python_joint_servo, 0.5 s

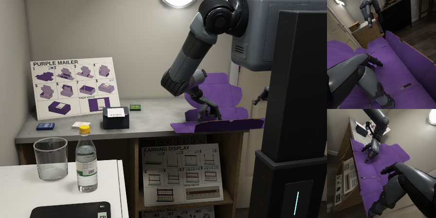R joints -30 55 -24 132 30 -30 -3, 360 -205 959, 15 9 -98, 75 64 18, 71, tips 17 -13 122, 29 105 124, 6 44 75, -13 40 67. L joints 22 23 -40 82 68 -71 -55, 449 45 864, -19 0 -98, -1 100 0, 68, tips 17 12 121, 28 -100 125, 6 -44 75, -13 -40 67. Torso joints 847. Base. Camera -966 691 1457, 91 -26 -33, -27 -96 2
right.servo_j([-0.529, 0.961, -0.415, 2.312, 0.524, -0.520, -0.048])
right.gripper.move(0.071)
right.move_thumb(0.017, -0.013, 0.122)
right.move_index(0.029, 0.105, 0.124)
right.move_middle(0.006, 0.044, 0.075)
right.move_ring(-0.013, 0.040, 0.067)
left.servo_j([0.376, 0.398, -0.704, 1.436, 1.186, -1.233, -0.960])
left.gripper.move(0.068)
left.move_thumb(0.017, 0.012, 0.121)
left.move_index(0.028, -0.100, 0.125)
left.move_middle(0.006, -0.044, 0.075)
left.move_ring(-0.013, -0.040, 0.067)
torso.move(0.847)
base.move(0.000, 0.000, 0.000)

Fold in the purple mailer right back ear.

right.servo_j([-0.263, 1.055, -0.454, 2.162, 0.771, -0.612, -0.111])
right.gripper.move(0.070)
right.move_ring(-0.013, 0.041, 0.067)
left.servo_j([0.261, 0.450, -0.722, 1.581, 1.063, -1.088, -1.015])
left.gripper.move(0.052)
left.move_thumb(0.011, 0.007, 0.122)
left.move_index(0.027, -0.093, 0.126)
left.move_middle(0.006, -0.044, 0.076)
torso.move(0.846)
